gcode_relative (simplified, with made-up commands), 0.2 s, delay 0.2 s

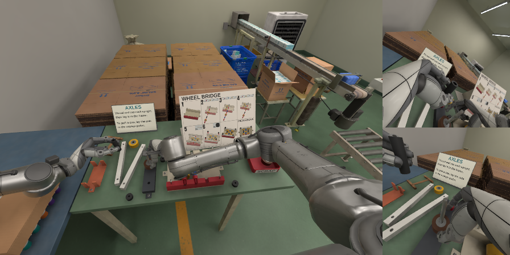R 571 99 73, -5 41 -91, 99 11 -1, 38, tips 12 13 134, 16 88 135, 6 47 80, -11 44 71. L 573 212 193, 19 -94 -30, -98 -20 0, 12, tips 16 -36 134, 26 -63 136, 7 -65 135, -11 -47 60. Base. Camera 137 -12 664, 71 -13 -69, -18 -98 0

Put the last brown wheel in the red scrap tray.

T1 G91 G1 X0.4 Y3.2 Z-6.3 A0.4 B0.1 C0.1 S38.0
T2 G91 G1 X0.0 Y0.0 Z0.0 A0.0 B0.0 C0.0 S0.5
T2 M100 (thumb) 0.0 0.0 -0.9
